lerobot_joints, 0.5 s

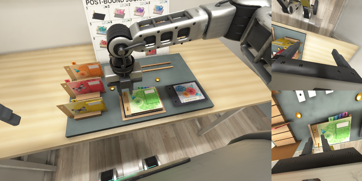R joints 88 26 -99 109 -95 82 87, 375 -52 875, 0 0 -100, -6 -100 0, 28. L joints 97 78 -81 139 -77 100 -118, 280 270 1000, 0 0 -100, 0 100 0, 110. Torso joints 388. Base. Head -15 54. Camera 110 -19 1251, 56 -15 -81, -26 -96 0
{"right_j1.pos": 87.6, "right_j2.pos": 25.8, "right_j3.pos": -98.6, "right_j4.pos": 109.2, "right_j5.pos": -95.1, "right_j6.pos": 81.5, "right_j7.pos": 87.3, "right_grip.pos": 26, "left_j1.pos": 97.4, "left_j2.pos": 78.3, "left_j3.pos": -80.7, "left_j4.pos": 138.7, "left_j5.pos": -76.5, "left_j6.pos": 99.7, "left_j7.pos": -118.4, "left_grip.pos": 100, "t1.pos": 388.4, "forward.pos": 0.0, "left.pos": 0.0, "turn_left.pos": 0.0, "pan.pos": -15.3, "tilt.pos": 54.3}

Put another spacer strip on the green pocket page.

{"right_j1.pos": 87.3, "right_j2.pos": 21.1, "right_j3.pos": -96.3, "right_j4.pos": 81.1, "right_j5.pos": -91.5, "right_j6.pos": 82.2, "right_j7.pos": 63.1, "right_grip.pos": 25, "left_j1.pos": 97.4, "left_j2.pos": 78.3, "left_j3.pos": -80.7, "left_j4.pos": 138.7, "left_j5.pos": -76.6, "left_j6.pos": 99.7, "left_j7.pos": -118.4, "left_grip.pos": 100, "t1.pos": 388.4, "forward.pos": 0.0, "left.pos": 0.0, "turn_left.pos": 0.0, "pan.pos": -15.2, "tilt.pos": 54.2}
